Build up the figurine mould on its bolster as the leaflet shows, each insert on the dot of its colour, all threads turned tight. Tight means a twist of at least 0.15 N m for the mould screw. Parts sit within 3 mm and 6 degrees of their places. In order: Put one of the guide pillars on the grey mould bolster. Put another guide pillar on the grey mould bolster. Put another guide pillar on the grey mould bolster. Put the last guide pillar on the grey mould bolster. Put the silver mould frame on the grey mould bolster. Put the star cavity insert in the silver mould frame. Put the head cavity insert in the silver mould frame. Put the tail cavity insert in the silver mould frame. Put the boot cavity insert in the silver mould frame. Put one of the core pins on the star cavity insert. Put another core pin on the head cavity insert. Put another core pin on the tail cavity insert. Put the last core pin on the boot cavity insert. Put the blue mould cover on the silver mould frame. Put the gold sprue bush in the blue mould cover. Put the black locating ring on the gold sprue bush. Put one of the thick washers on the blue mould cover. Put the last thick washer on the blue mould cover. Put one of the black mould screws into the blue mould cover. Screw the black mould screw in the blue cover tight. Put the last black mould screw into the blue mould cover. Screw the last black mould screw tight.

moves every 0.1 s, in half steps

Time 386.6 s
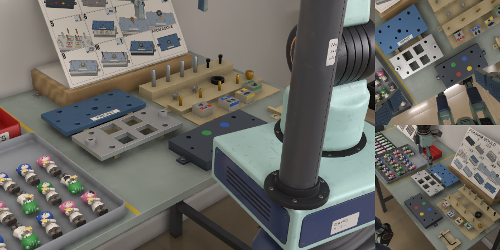C529 R495585520501600500589500546138e545486454

hold
B500498500
B502494500
B503489500
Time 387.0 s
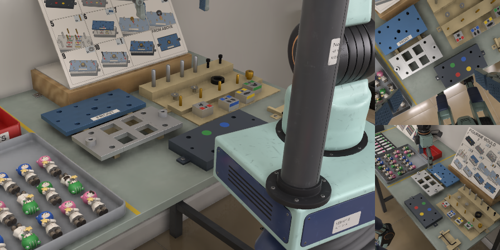C529 R496585521501600500589499546138e546486455

B505483500
B506478500
B508473500
B509470500
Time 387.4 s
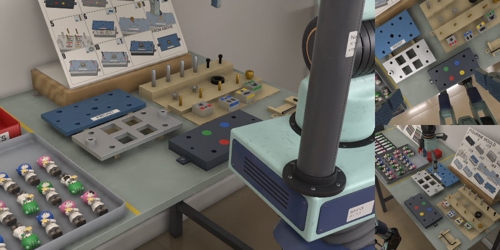C529 R504585528501600500589499546138e553486462

B509467500
B509465500
B510465500
B510464500
